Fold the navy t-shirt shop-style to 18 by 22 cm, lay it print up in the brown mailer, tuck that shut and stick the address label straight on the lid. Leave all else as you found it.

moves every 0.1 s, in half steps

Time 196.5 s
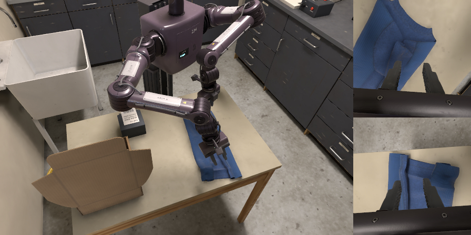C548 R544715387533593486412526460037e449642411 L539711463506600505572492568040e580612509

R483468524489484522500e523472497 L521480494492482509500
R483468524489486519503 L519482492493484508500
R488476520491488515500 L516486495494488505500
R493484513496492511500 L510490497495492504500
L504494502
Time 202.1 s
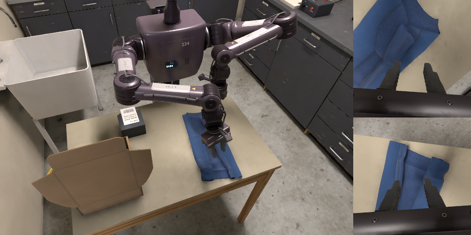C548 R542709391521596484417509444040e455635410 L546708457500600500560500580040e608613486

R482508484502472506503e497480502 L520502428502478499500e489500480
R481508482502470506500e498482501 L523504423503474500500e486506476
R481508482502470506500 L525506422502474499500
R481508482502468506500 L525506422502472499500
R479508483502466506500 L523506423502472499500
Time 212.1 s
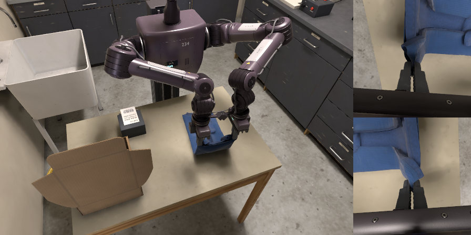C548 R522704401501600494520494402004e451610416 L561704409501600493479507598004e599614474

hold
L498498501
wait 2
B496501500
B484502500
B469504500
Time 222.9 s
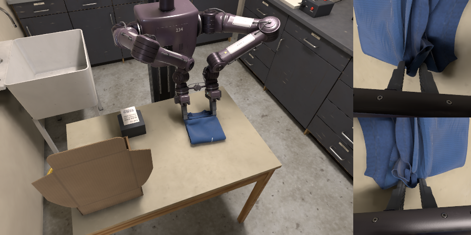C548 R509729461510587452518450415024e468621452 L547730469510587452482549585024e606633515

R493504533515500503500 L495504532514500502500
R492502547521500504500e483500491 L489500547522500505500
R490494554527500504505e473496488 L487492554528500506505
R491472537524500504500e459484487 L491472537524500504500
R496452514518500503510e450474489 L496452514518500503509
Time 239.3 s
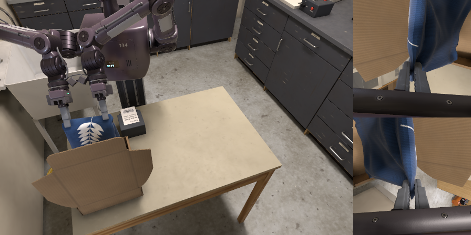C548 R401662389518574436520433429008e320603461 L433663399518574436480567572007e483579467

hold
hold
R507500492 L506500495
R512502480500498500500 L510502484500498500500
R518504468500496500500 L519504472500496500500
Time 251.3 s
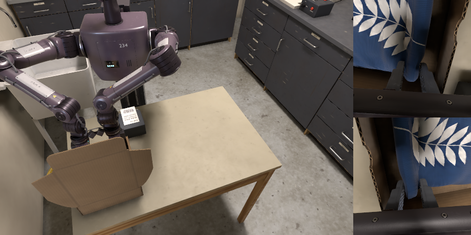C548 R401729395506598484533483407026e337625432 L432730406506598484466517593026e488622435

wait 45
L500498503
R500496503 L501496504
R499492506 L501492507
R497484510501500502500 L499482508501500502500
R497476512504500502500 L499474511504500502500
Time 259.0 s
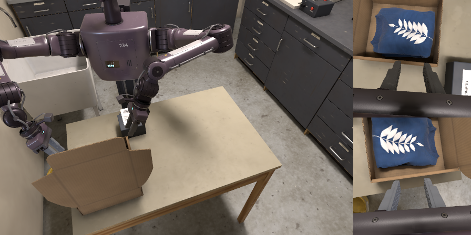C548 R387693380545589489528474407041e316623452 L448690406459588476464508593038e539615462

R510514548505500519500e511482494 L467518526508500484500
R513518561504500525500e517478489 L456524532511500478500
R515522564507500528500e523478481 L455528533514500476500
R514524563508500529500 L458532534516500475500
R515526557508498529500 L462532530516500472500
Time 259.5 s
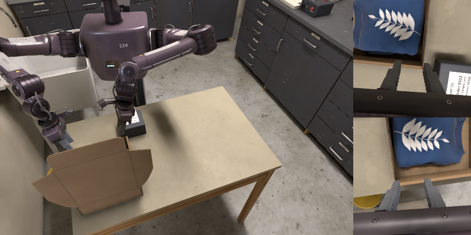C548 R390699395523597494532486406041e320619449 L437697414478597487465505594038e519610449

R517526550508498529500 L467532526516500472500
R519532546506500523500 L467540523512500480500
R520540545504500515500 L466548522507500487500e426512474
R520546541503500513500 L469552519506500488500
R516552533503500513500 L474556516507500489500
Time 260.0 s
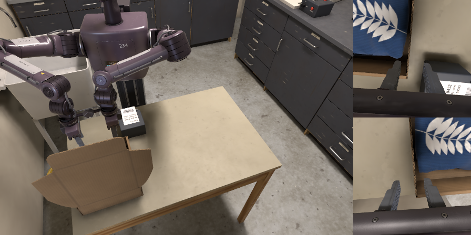C548 R395709407504600499534498406041e330617440 L427709419497600498466501594038e496611440

R511556520 L487558510503500495500
R505554506501500502500e519518479 L498556504
R502540503 L502542503500500500500
R502526503 L502526503
R500518503 L502518503
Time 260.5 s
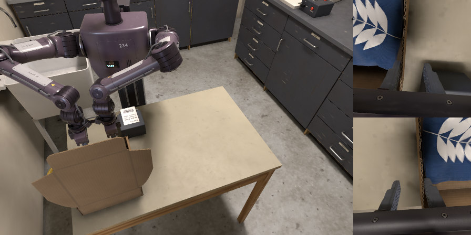C548 R396722410500600500534500406041e334621435 L425722420500600500465500594038e490619436

R501516502 L501516502
R501520502 L501520502
R501526502 L501526502
R501528502 L502528503
R501528502 L501528502
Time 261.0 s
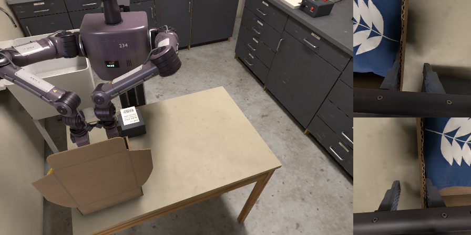C548 R396729410500600500534500406041e335624434 L425729420500600500465500594038e489623435

R501526504 L501526502e488512497
R502524503 L501524502
R502518503 L502516503
R501510502 L502512503
R502504499 L503506500
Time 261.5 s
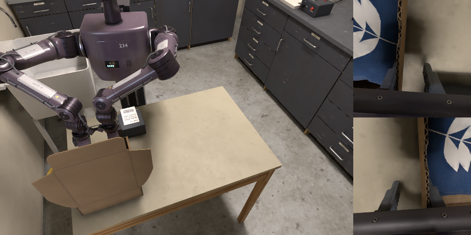C548 R396735410500600500534500406041e336627432 L425735420500600500465500594038e487626434

R503500495 L503500495
R504498492 L505498491
R505498491 L507498487
R507500489 L507498487500500500503
R507500489 L507498487500500500503
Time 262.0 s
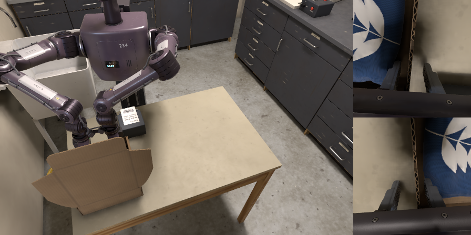C548 R397735407500600500534500406041e338628431 L426735417500600500466500594038e487626434

R507498489 L506498488500500500503
R505498491 L507500489500500500503
R503498495 L505500493500500500503
R502498496e512494496 L505498496
R502498499e512494496
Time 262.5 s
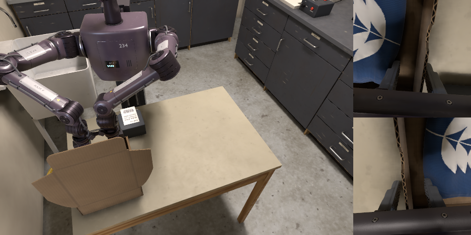C548 R398735405500600500534500406041e340627430 L427735414500600500466500594041e488626434

Re508500497
L501500502
hold
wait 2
R503500500500500500503 L503498500498500501503
R503500498500500500507 L503498498498500501507
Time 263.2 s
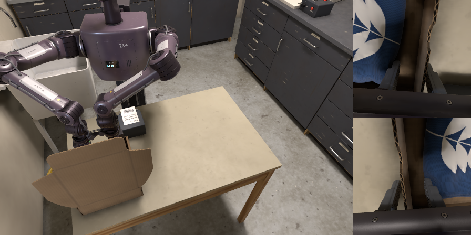C548 R398735404501600500534500406041e340627430 L428735414500600500466500594041e488626434

R505498496 L503498498
R503498498500500503510 L503500498500500500510
R503498498 L503500498
R503498498500500500500
L503498500
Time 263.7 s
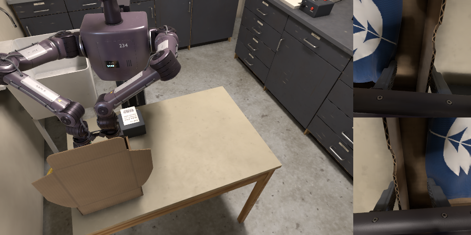C548 R399735403500600500534500406051e341627430 L428735413500600500466500594051e488626434

R501500502500500500495 L501498502500500500495
R501498504 L501496504
R499492508500500500491 L499492508500500500491
R497480510 L500480510
R497466510 L499466511
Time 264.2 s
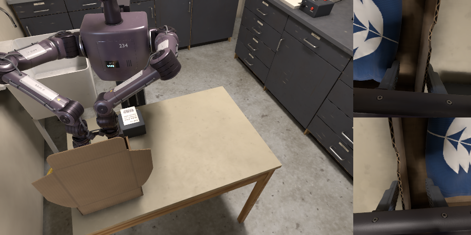C548 R398733404500600500534500406042e340626431 L428733414500600500466500594042e489625435

R499448508 L497450510
R499434506 L501436507e504462512
R498426504 L502426506
R498422501499500498500 L505422503
R500440497495500494500 L506440501497500502500
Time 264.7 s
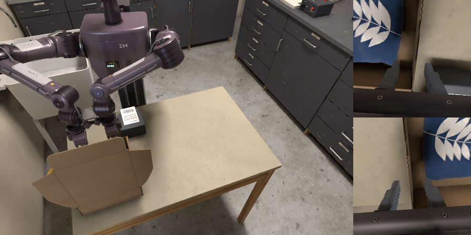C548 R397715405501600500534499406042e335618436 L428715415500600500466500594042e492614438

R503462490491500489500e476488521 L508462497489500506500
R497462477488500482500 L518464491485500510500
R493452465484500474500 L530450486483500514500
R489450460488500472500 L534446485485500520500
R484452457492500473500 L536446484486502524500e595488539
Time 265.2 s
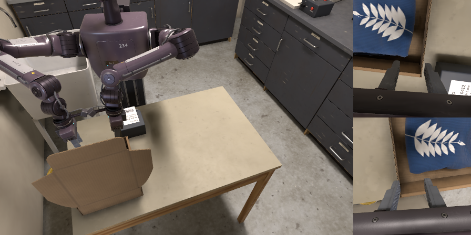C548 R396703397520597489532483407042e322619446 L433703412488598487465508593042e508609444

R479456451497500474500 L545448482487502528500e603498549
R473458447500498474500 L549450481488500530500
R471460444500498477500 L549452481490500529500
R468466446501498479500 L548454483491502525500
R475474459500498484500 L537466489495502519500
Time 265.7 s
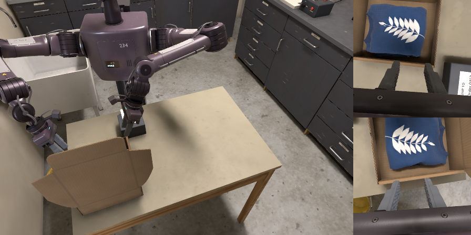C548 R388692382542590489529475408042e316622452 L446689407463590477464509593042e535612459

R484484474500500490500 L523478494497502512500
R494492489 L512490498498500507500
hold
R500498503 L501500502
hold
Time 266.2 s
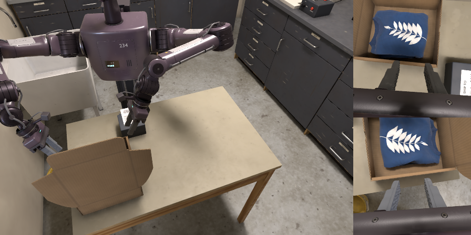C548 R386690378546588489528474408042e316623452 L449686405457587475464509593042e540614464

hold
hold
L506482495500500503497
L513462487498500507500
L519444479497502512500e517496525
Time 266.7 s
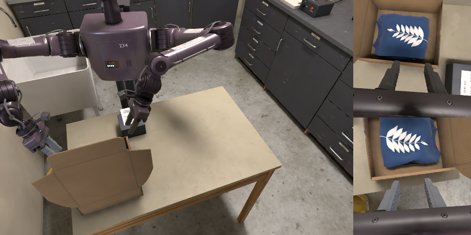C548 R385690378546588489528474408042e316623452 L450681403454585475464508593041e542614466

L524430473497502515500
L526424469495502517500
L522424467495502519497
L523426464495500519500
L523426461495500519500
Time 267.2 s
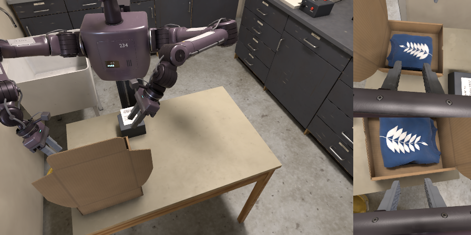C548 R386690378546588489528474408042e316623452 L457661393440575472463506593036e547615472

L522430457495502522500e504502505
L521434450494502525497e499500498
L522440444494502525500e494506487
L520446438495502522500
L516452434495502522500
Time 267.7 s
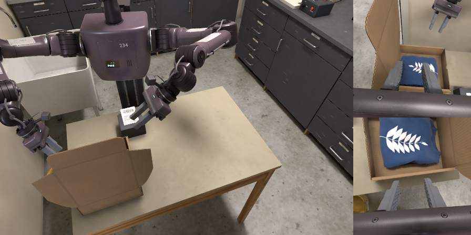C548 R386690379546588489528474408042e316623452 L463644377425559470465502594033e546616471

L514456430495502522497
L511462433495500522500
L506470437495500519500
L503482452497500515500
L501492469496500511500
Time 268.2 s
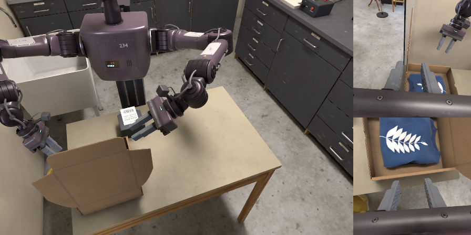C548 R386690378546588489528474408042e316623452 L465637361415544469466500594030e541619462

L502498486
hold
hold
hold
L493502501500500500497
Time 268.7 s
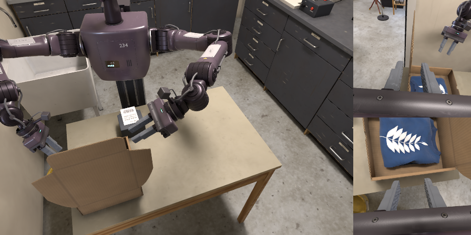C548 R386690379546588489528474408042e315623452 L465637359415542469466500594030e540620460

L486506498500500500493
L478508495
L474512493500500500492
L472514494
L475512494
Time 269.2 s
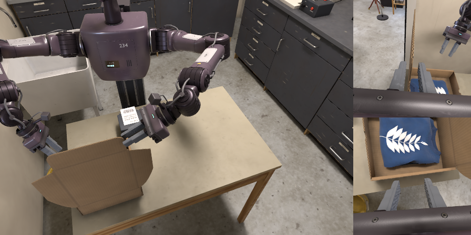C548 R386690378546588489528474408042e316623452 L458640357415542469466500594020e538621457

L482506497
L489504499
hold
L500498503500500500497
hold
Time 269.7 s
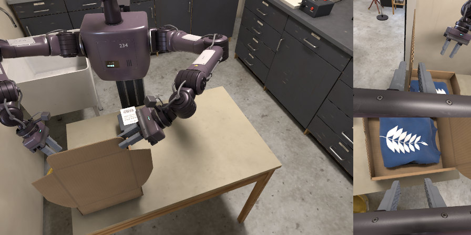C548 R386690379546588489528474408042e315623452 L456641356415542469466500594020e536622456

hold
L501500504500500500491
hold
hold
L501498502
L501498504498500501500
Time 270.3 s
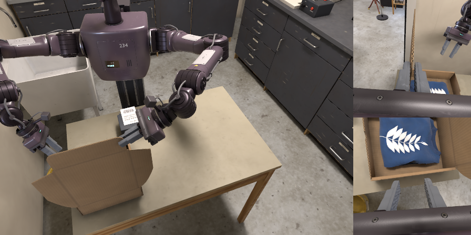C548 R386690378546588489528474408042e315623452 L456641356415542469466500594007e536622456

L499498511493500498500e505496506
L495500519486500496500e512494516
L491500533478500492500e521500524
L486500544471500490500e528506529
L486502547470500491500e528504532
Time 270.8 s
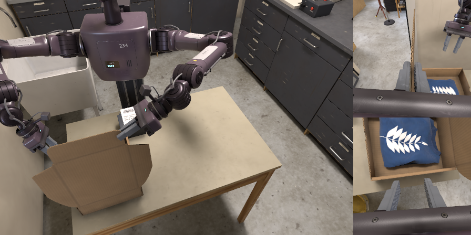C548 R386690379546588489528474408042e315623452 L453641363418541461466520592007e542622462

L486504544470500491500e524504530
L486506544470500488500
L486508544470500488500
R501498502 L486510544471500490500
L485512542471500490500
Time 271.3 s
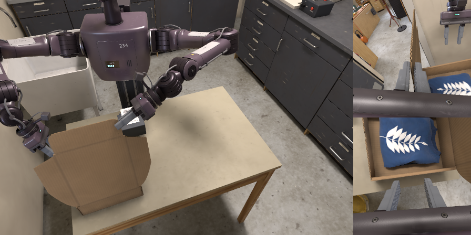C548 R386690379546588489528474408042e316623452 L449644375422537449469548582008e549624471

L487514541468500489500
L487516538468502489500
L487518536470502488500
L487520536470500488500
L489522534467498488500
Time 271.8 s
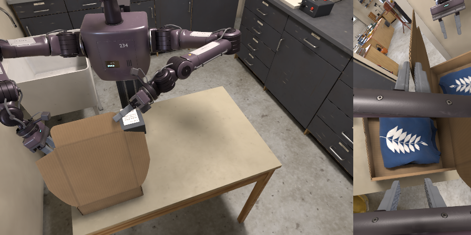C548 R386690379546588489528474408042e316623452 L445648385425528440476573564009e553627478

L491522530467500488500
L493522526470500488500e503510508
L493524523470500488500
L495524522467498488500
L495526519467498488500
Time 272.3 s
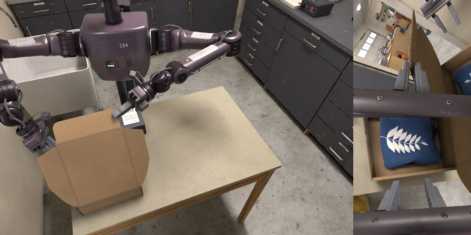C548 R386690379546588489528474408042e316623452 L442653393428516433485591538009e556632482

L497524515469500486500
L497524512469500486500
L499522508467498488500
L499520506468498489500
L499518506467500488500e496514485
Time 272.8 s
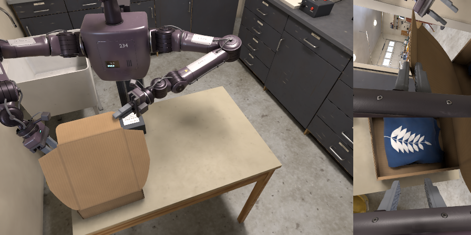C548 R386690378546588489528474408042e316623452 L442658396429504430496599510009e556638481

L498516507467500488500
L499514506468498489500
L501512504471500490500
L501508502478500492500
L501506502486500496500
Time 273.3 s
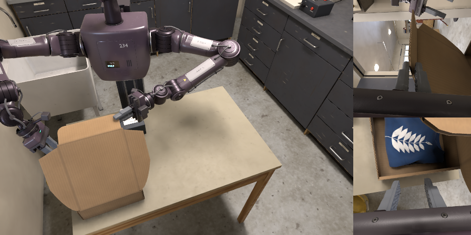C548 R386690378546588489528474408042e316623452 L441662397429494430505599486009e555642478

L500502503493500498500
hold
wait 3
L498498501
hold
hold
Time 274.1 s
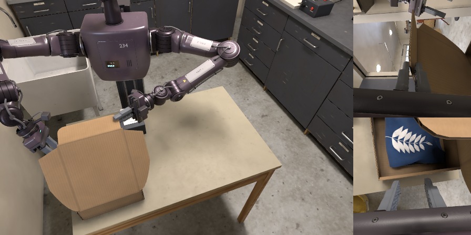C548 R386690378546588489528474408042e316623452 L441662397429493430506599485009e555642477

L500500503497500500500
hold
R500498503499500498500 L501498502
R496498501499498496500 L501498502492500499500
R491496502498496491500 L501500502483500495500
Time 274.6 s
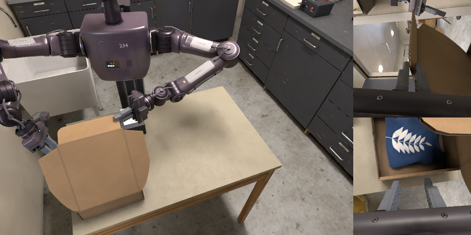C548 R385690378548587489528473408042e315623453 L441662397429491430507598481009e554643477

R486492498497494487500e493504508 L500504503475500491500
R482488497498492484497 L500506503470500491500
R478486495496490482500 L501506504468498489500
R478484492497490480500 L500508503468498489500
R479480486497490480500 L500506503467498491500
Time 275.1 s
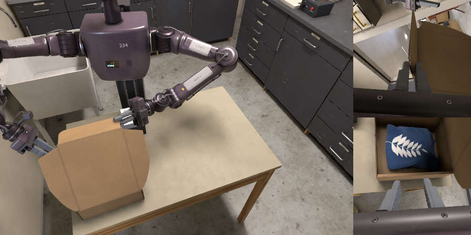C548 R379687376563577491530465411039e312626456 L441664397428480434516588456009e553647473

R479476483497490480500 L501506502467498491500e484512474
R481474479497490480500 L503508500467498491500
R484474477497490480500 L503506500465496492500
R489476476497492480500 L503506500467496493500
R493478478497492480497 L502506499467498493500e487534487
